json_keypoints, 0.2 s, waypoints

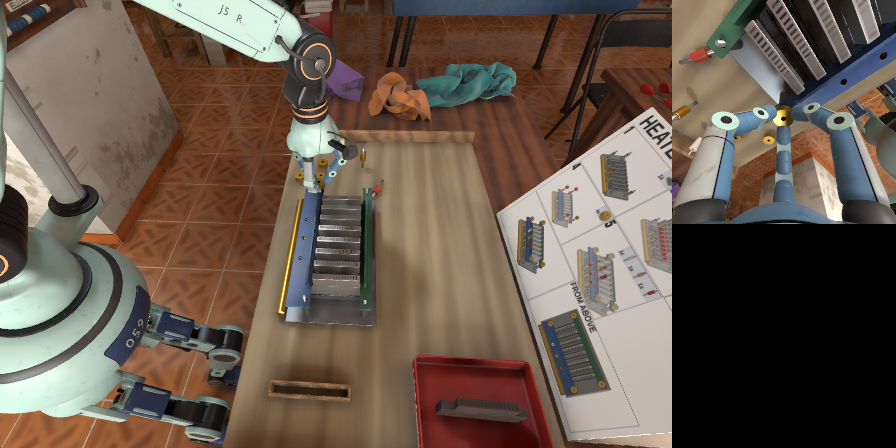R 409 247 101, 1 0 -100, -94 -34 -1, 19, tips 0 -18 146, 15 9 145, -14 8 146. Base. Camera 488 -250 566, -6 63 -77, 100 5 -3
{"arm": {"points": [408.2, 246.8, 220.7, 427.3, 253.3, 100.8, 390.8, 240.0, 100.5], "thumb": [0.0, -18.3, 146.1], "index": [15.5, 8.5, 145.4], "middle": [-14.3, 7.9, 146.2]}, "base": [0.0, 0.0, 0.000]}

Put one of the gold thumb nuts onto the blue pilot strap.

{"arm": {"points": [408.2, 246.8, 213.3, 420.7, 250.9, 93.4, 397.4, 242.4, 93.3], "thumb": [0.0, -10.6, 142.7], "index": [6.7, 3.9, 141.6], "middle": [-4.9, 1.5, 141.2]}, "base": [0.1, -0.3, 0.000]}
